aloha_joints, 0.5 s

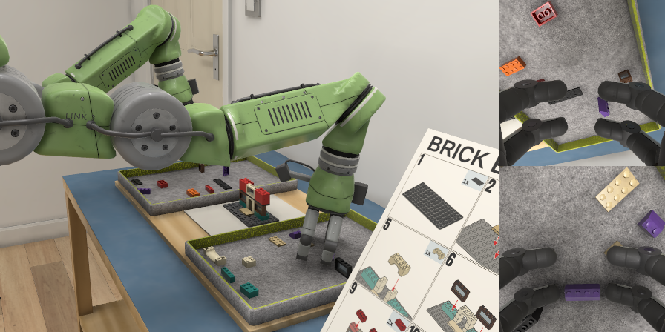R joints 3 17 51 29 56 -133 -3, 575 -194 18, -13 11 -98, 63 78 0, 39, tips 18 -27 131, 18 28 130, -18 28 130, -18 -27 130. L joints 9 -15 68 69 64 -142 -64, 522 229 101, 22 -11 -97, 42 91 0, 24, tips 19 20 131, 18 -20 130, -18 -20 130, -18 20 130. Torso joints 665. Base. Camera 113 -865 425, 43 85 -31, 89 -45 1
[0.151, -0.262, 1.178, 1.212, 1.116, -2.480, -1.122, 0.19, 0.019, 0.020, 0.131, 0.018, -0.020, 0.130, -0.018, -0.020, 0.130, -0.018, 0.020, 0.130, 0.046, 0.303, 0.888, 0.512, 0.969, -2.329, -0.060, 0.31, 0.018, -0.027, 0.131, 0.018, 0.028, 0.130, -0.018, 0.028, 0.130, -0.018, -0.027, 0.130, 0.665, 0.000, 0.000, 0.000]

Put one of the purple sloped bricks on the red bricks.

[0.151, -0.262, 1.178, 1.211, 1.116, -2.480, -1.121, 0.19, 0.019, 0.020, 0.131, 0.018, -0.019, 0.130, -0.018, -0.019, 0.130, -0.018, 0.019, 0.130, 0.046, 0.303, 0.887, 0.512, 0.970, -2.328, -0.061, 0.19, 0.018, -0.021, 0.131, 0.018, 0.018, 0.130, -0.018, 0.019, 0.130, -0.018, -0.019, 0.130, 0.665, 0.000, 0.000, 0.000]
